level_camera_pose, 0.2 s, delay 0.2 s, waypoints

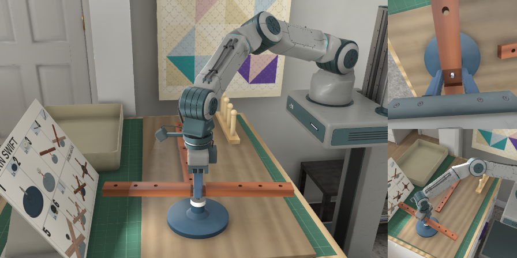R 16 512 799, 1 100 0, 0 0 100, 36. Base. Camera 1418, 1 40 92, 100 -1 0
R504628450501600500500500600036 B500500500

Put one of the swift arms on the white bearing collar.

R504631450501600500501500600025
